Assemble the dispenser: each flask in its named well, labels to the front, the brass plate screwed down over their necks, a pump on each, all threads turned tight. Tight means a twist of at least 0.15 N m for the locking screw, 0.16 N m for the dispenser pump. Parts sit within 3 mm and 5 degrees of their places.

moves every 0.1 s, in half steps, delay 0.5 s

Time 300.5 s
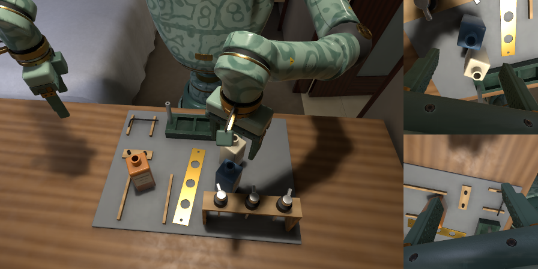C554 R418615356500600500464500593076e380571416 L515615326500600500417500556078e573583365

R502500501e498512493 Le503506490
Re498510496 L502500501e502506491
Re498508496 Le502504494
L500500500
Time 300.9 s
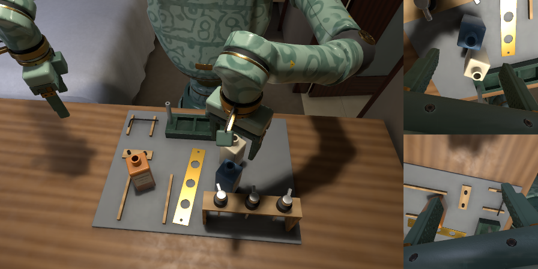C554 R418615356500600500464500593076e379575415 L515616326500600500417500556078e574585362

hold
R500500503
hold
hold
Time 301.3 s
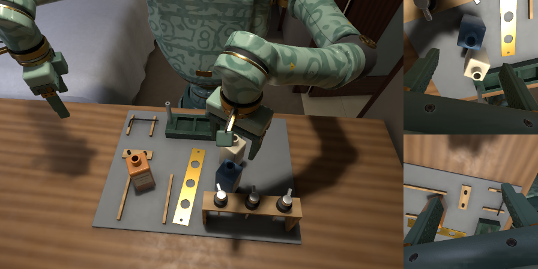C554 R418615356500600500464500593076e378578413 L515616326500600500417500556078e575586359

hold
R502508501 L500518503
R503516502 L500540503e510520500
R503520502501500498500 L502566501
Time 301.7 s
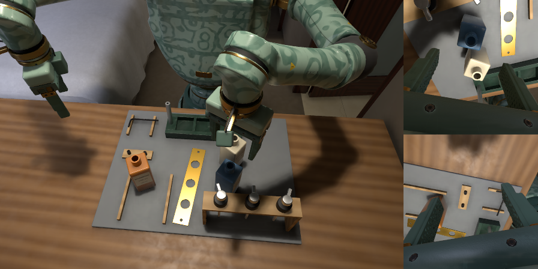C554 R418615356500600500464500593076e378578413 L515616326500600500417500556078e575586359

R502518501 L502580501
R502510501 L502570504502500501500
L502548504
L502524501
hold
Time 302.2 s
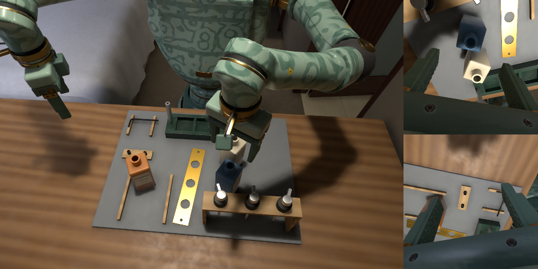C554 R418617357500600500464500593076e378580413 L515620326500600500417500556078e576589359

hold
hold
hold
R500500500 L500514503
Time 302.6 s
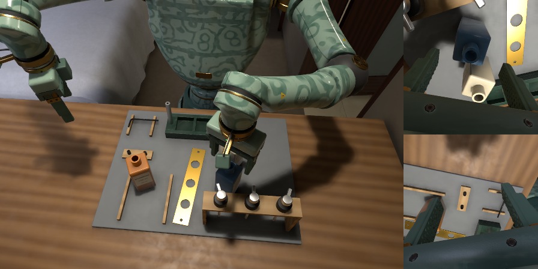C554 R419619357500600500464500593076e378581413 L516634327500600501417500556078e577599360

L500530503
L500548503
L499558502
L499552502
L502536501
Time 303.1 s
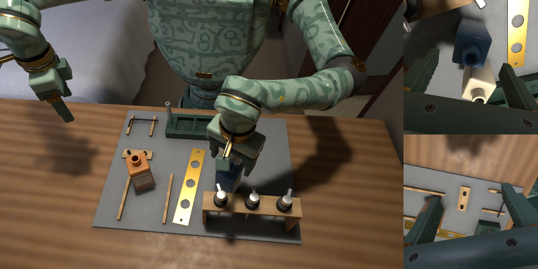C554 R419619357500600500464500593076e378581413 L516635326500600501417499556078e577600360

L502522501
L502514501
hold
hold
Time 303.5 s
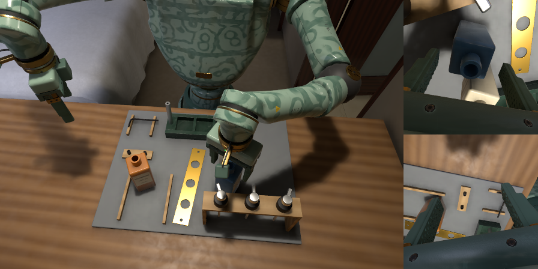C554 R418619357500600500464500593076e378581413 L515644327500600501417499556078e577607361

hold
L500498500498500499460
L500500500498500499460
L499500502500500500460
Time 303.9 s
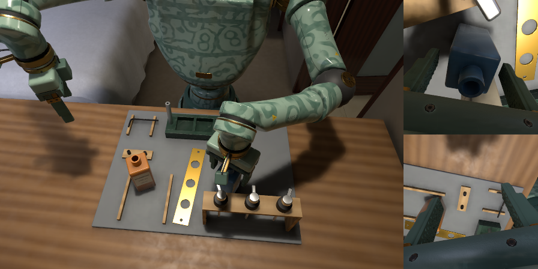C554 R418619357500600500464500593076e378581413 L516650327500600501417499556078e577611363

L500500503500500500490
L500500503500500500490
L500500503502500501490
hold
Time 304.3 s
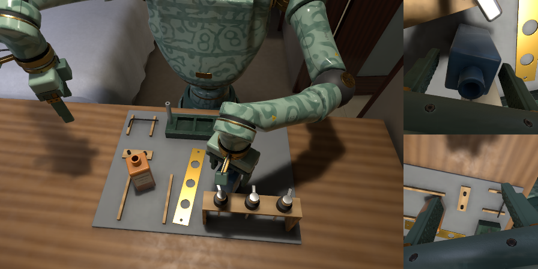C554 R418619357500600500464500593076e378581413 L516650327500600500417500556077e577611363

hold
hold
hold
L499482502
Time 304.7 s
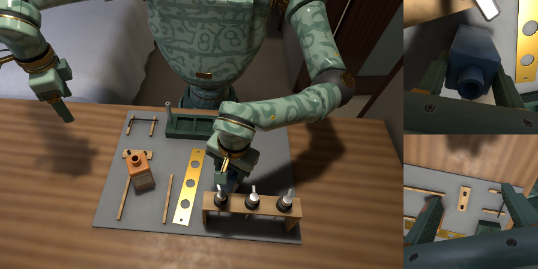C554 R418619357500600500464500593076e378581413 L516650327500600500417500556052e577611363

L499458502
L501424498
L500398500
L500380500
L496378505500494500500
L482396527500468500500
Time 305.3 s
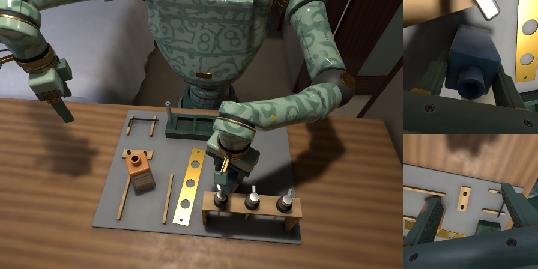C554 R418619357500600500464500593076e378582413 L516650327500600500417500556052e577610362

L467422553498440499500
L454462573498418499500e490440503
L448498584500404500500e488458503
L446526587502400501500
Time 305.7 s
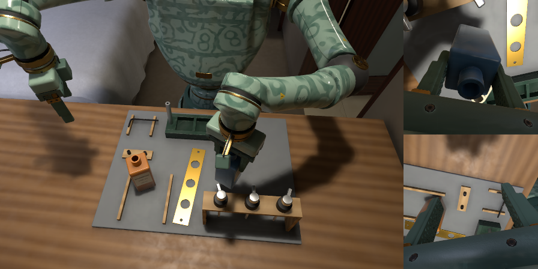C554 R418619357500600500464500593076e378581413 L515633327500600501417499556052e577596360

L446538587499400502500
L445544589500400500500
L445544589502398501500
L445546589502398501500
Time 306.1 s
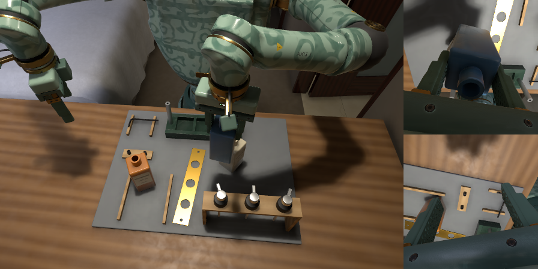C554 R418619357500600500464500593076e378581413 L510614336500600500402500520052e576578359

L445546589499400502500
L449548582499408502500
L457552573502420501500
L472548546502448501500
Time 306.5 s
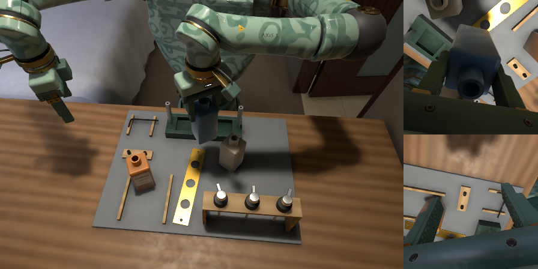C554 R419619357500600500464500593076e378581413 L499622354500600500414500449052e570571360

L487540520502478501500
L498522506
hold
L500498500
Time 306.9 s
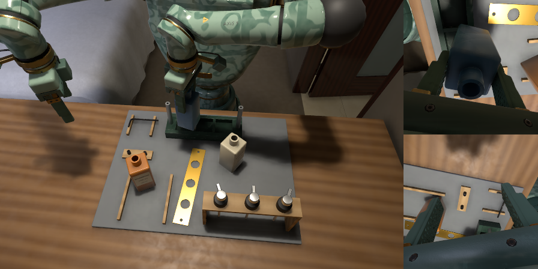C554 R418619357500600500464500593076e378581413 L488632372501600499469499405052e558565361

hold
hold
L502500501
hold
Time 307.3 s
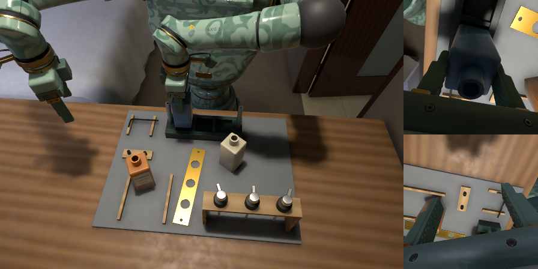C554 R418619356500600500464500593076e378581413 L484641378500600501492501400052e552567361

L503504502
L502508501
L502510501
L499510502
L500510503
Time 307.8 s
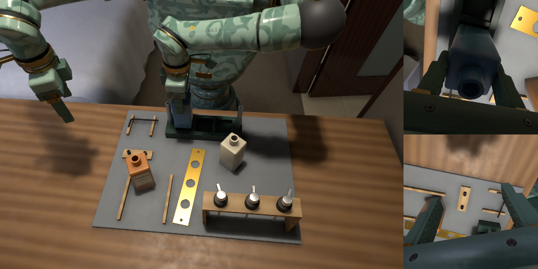C554 R418619357500600500464500593076e378581413 L484641378500600501492501400052e552567361

L502508501
L500510500
L500510500
L500510503
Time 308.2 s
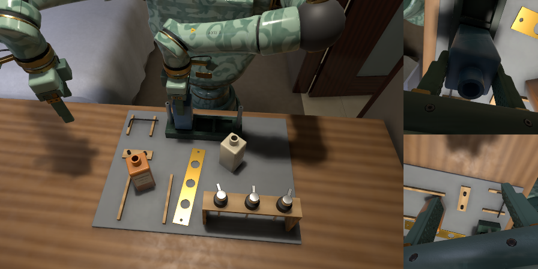C554 R418619357500600500464500593076e378581413 L485643378500600500492501400052e552568361

L500508503
L500508503
L500508500
L500506500
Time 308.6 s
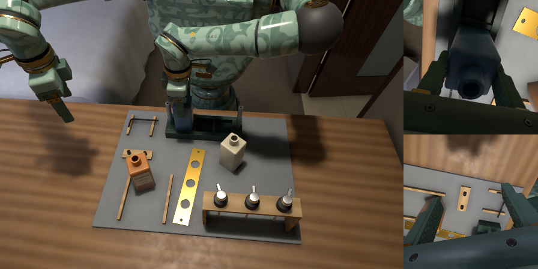C554 R418619357500600500464500593076e378581413 L485645378500600501492501400052e552570360

L502498501
hold
hold
hold
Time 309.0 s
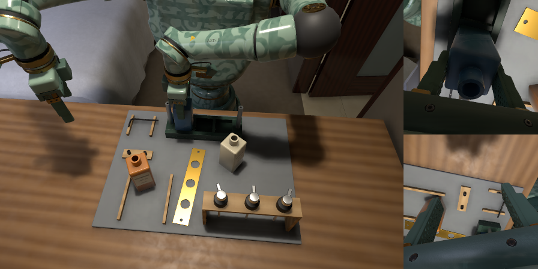C554 R418619357500600500464500593076e378581413 L484647378500600500492500400052e551571360

hold
hold
L499498502500500500520
hold
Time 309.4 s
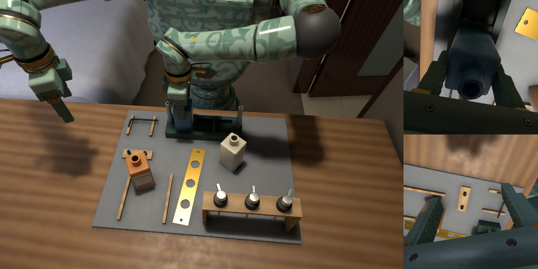C554 R418619356501600500464500593076e378581413 L485648378500600501492501400052e551571360

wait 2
R503500500 L500498500
R515502494 L502482501
R532506484 L503460500
R556512470 L505428496500508500500
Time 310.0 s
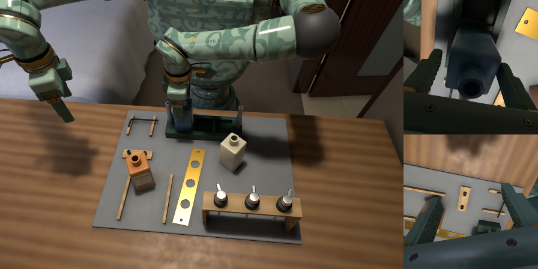C554 R418619357500600500464500593076e378581413 L484648378500600500492500400072e551571360

R577518459 L512408491500520500500
R591520451 L528420476500550500500
R596522448 L546448460500580500500
R600522446 L555476451500596500500
R599524447 L558494451498600499503
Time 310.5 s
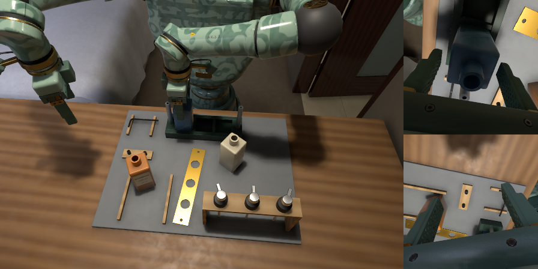C554 R421620355501600500464500593076e380581410 L484644378500600500492500400072e552569361

R585534455 L557500453498602499500
R568542464497500500500 L557500453498602499500
R539542479 L557500453500600500500
R513536493 L557500453500600500500e550560503
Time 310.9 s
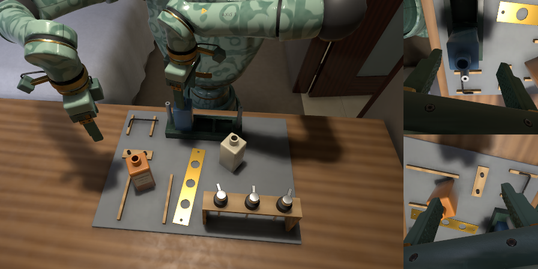C554 R439624345501600501464499593076e392583397 L490628374500600500459500409072e561564361

R500522500 L555500451498600499500e544558506
R499506502 L555504451498600499503e541550509
L551514456500594500500e537550511
R502498501 L546524463500580500500e529554512
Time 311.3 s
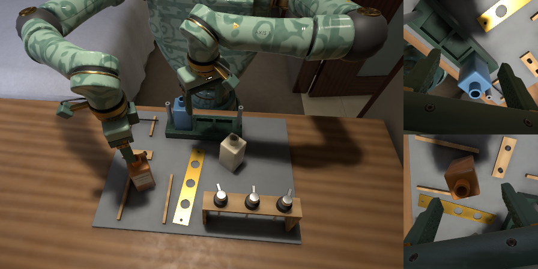C554 R457632335500600501464499593076e408586386 L502627363500600500408500461075e574574360

L527532478498550499500
L510536493
L500524500
hold
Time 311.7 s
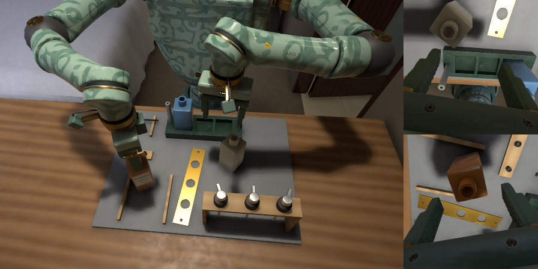C554 R458637334500600500464500593076e409590385 L513627352500600501405500533078e584586361

hold
hold
hold
hold
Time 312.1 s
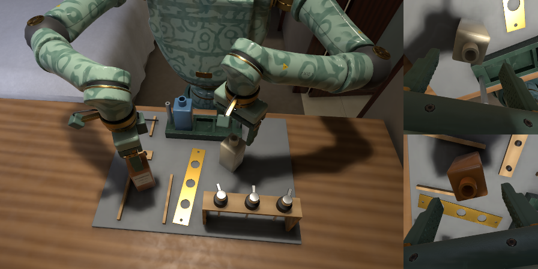C554 R459637334500600500464500593076e409590385 L520634347500600501425499566078e588596363

L500498503
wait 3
L502512501
L502530501
L502550501
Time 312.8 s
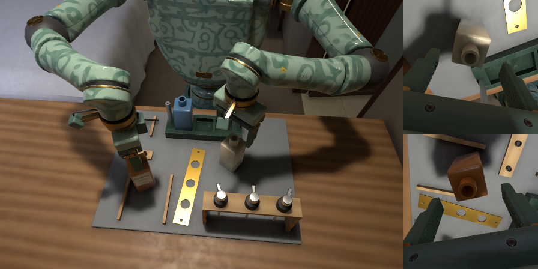C554 R459637334500600500464500593076e409590385 L519635347500600500425500566078e588596363

L502560501
L500550503
L499534502
L499522502
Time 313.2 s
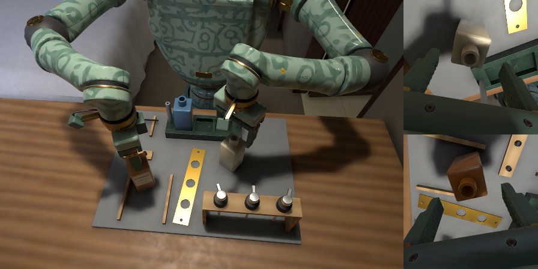C554 R458637334500600500464500593076e409590385 L520636347500600500425500566078e588597363

L500514500
L502506501
hold
hold
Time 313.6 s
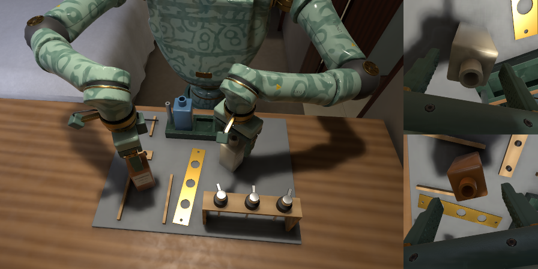C554 R459637334500600500464500593076e409590385 L520647347500600501425500566078e589605365

L500500500500500500460
L500500500500500500460
L499498502500500500460
L499498502500500500460
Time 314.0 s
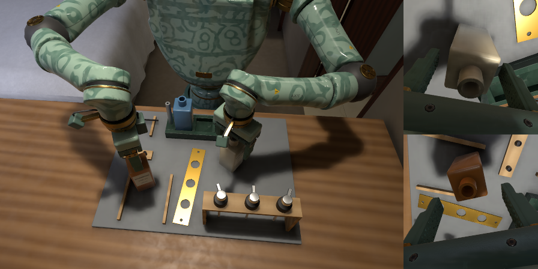C554 R459637334500600500464500593076e409590385 L520650347500600501425500566078e589608365

L500498503499500502490
L502498501499500502490
L500498500500500500490
hold
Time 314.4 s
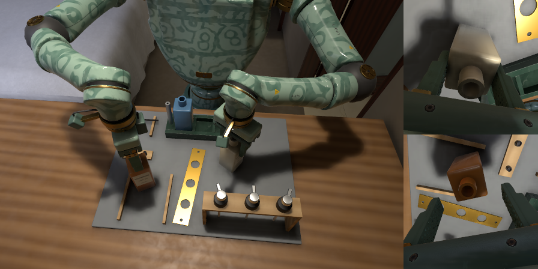C554 R459637334500600500464500593076e409590385 L520650347500600501425500566052e589608366

hold
hold
hold
L500478503
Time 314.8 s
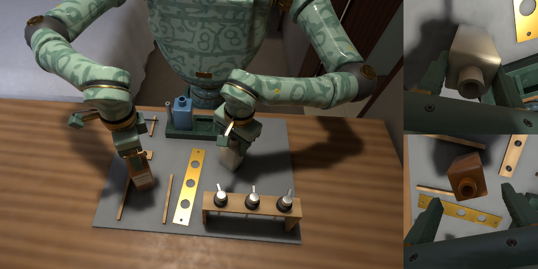C554 R459637334500600500464500593076e409590385 L520650347499600500425499566052e589608366

L498460506500494500500
L488452519500464500500
L477458533500432500500
L470468542500410500500
L469478547500400500500e483454487
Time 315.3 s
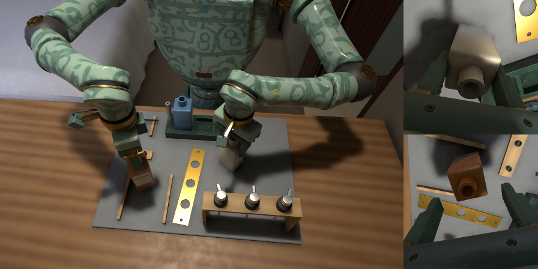C554 R459637334500600500464500593076e409590385 L520650347500600500425500566052e589608366

L467484550500398500500
L467486550499398502500
L467484550499396502500
L468484551502396501500
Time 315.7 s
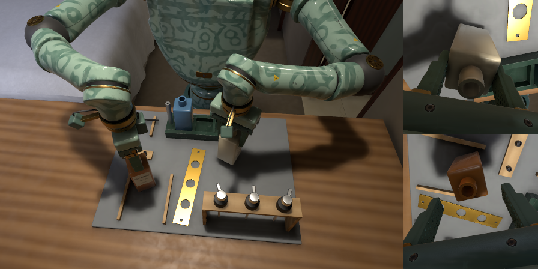C554 R459637334500600500464500593076e409590385 L517642351500600500411500545052e588599363

L469484550502396501500
L468486548502398501500
L469492547502402501500e460452500
L471500544500410500500e460464500
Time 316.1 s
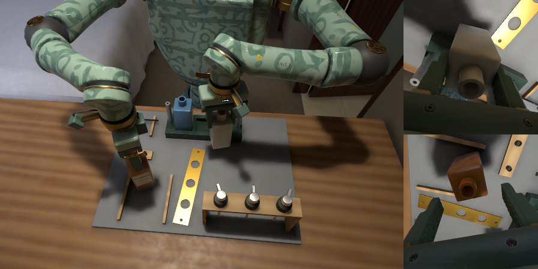C554 R459637334500600500464500593076e409590385 L511639361500600499404500473052e583589360

L482516529500440500500e471490498
L492528514502472501500e487508497
L499522504e497514498
hold
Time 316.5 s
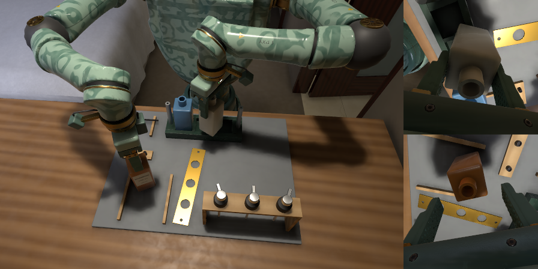C554 R459637334500600500464500593076e409590385 L504636371500600499448499414052e575576360

hold
hold
hold
L500500500
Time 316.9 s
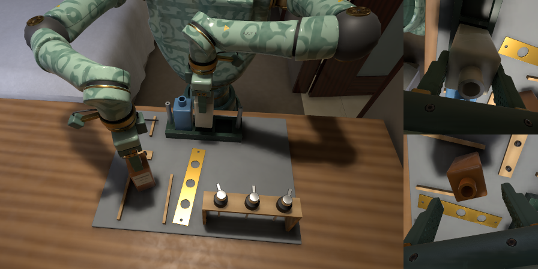C554 R458637334500600500464500593076e409590385 L500639377500600500491500400052e569573359

L498504499
L499508502498500499500
L499508502
L499508502
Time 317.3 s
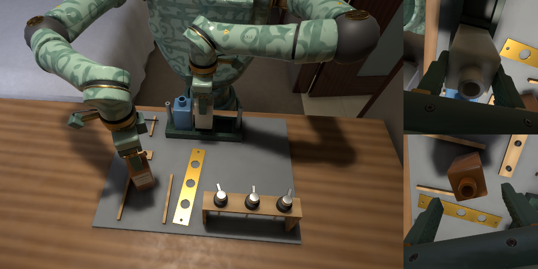C554 R458637334500600500464500593076e409590385 L500640377500600500492500400052e569574359

L500508500
L502510501
L502510501
L500508503
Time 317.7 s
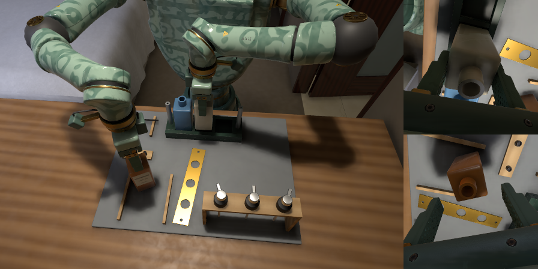C554 R458637334500600500464500593076e409590385 L500642377500600499492499400052e569575359

L499508502
L500508500
L502510501
L502510501
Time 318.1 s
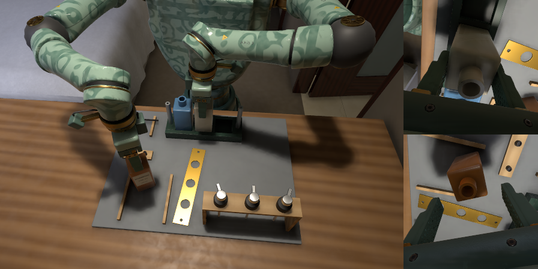C554 R458637334500600500464500593076e409590385 L500644377500600499492499400052e568576359

L500508503
hold
L499498502
hold
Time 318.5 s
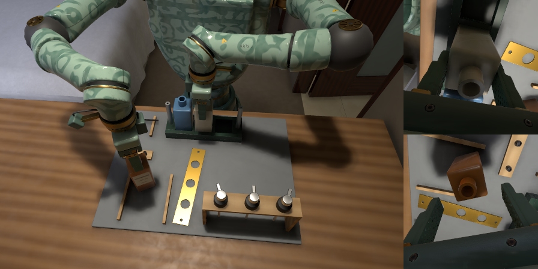C554 R458637334500600500464500593076e409590385 L500646377500600499492499400052e568578358

hold
L502498501
hold
hold
L499498502500500500520
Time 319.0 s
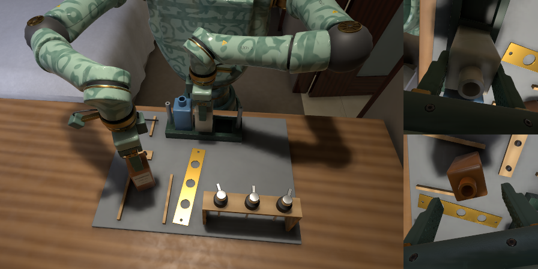C554 R459637334500600500464500593076e409590385 L500647377500600499492499400052e568579358

hold
hold
L502500501
R500506500 L502492501
